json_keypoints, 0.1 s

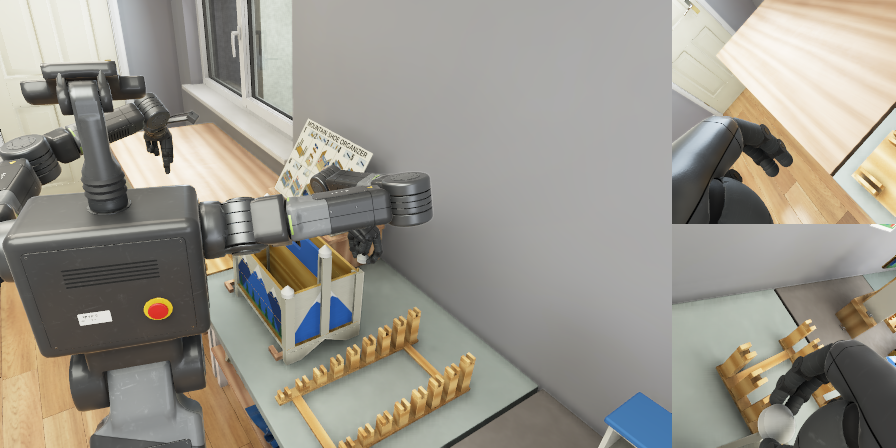R 181 -550 1039, 0 0 -100, -70 -71 0, 26, tips 15 26 124, 23 67 125, 6 67 125, -10 43 56, -22 42 51. L 598 -66 1173, 3 1 -100, -100 0 -3, 60, tips 15 -9 124, 24 -84 125, 6 -84 125, -10 -40 66, -21 -39 59. Base. Camera -794 -158 1719, 83 -27 -49, -28 -96 4
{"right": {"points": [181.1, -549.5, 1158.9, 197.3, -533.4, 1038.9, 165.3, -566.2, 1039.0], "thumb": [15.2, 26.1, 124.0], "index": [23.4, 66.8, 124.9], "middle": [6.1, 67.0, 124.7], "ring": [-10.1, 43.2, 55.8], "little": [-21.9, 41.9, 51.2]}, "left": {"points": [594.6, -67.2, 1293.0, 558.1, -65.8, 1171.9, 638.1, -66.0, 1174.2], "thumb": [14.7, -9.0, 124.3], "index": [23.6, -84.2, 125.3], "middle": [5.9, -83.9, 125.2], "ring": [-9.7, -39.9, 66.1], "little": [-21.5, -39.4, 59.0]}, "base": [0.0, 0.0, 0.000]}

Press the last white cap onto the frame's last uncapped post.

{"right": {"points": [169.7, -531.6, 1158.8, 180.1, -520.1, 1038.8, 158.5, -542.1, 1038.8], "thumb": [15.3, 33.0, 122.7], "index": [22.8, 63.6, 124.2], "middle": [6.1, 63.5, 123.7], "ring": [-10.3, 43.5, 55.6], "little": [-21.3, 41.0, 52.0]}, "left": {"points": [594.3, -67.4, 1293.3, 558.0, -65.9, 1172.1, 637.9, -66.1, 1174.5], "thumb": [14.8, -9.1, 124.3], "index": [23.6, -84.4, 125.3], "middle": [5.9, -84.6, 125.0], "ring": [-9.7, -39.8, 66.1], "little": [-21.3, -39.4, 58.8]}, "base": [0.1, 0.0, 0.000]}
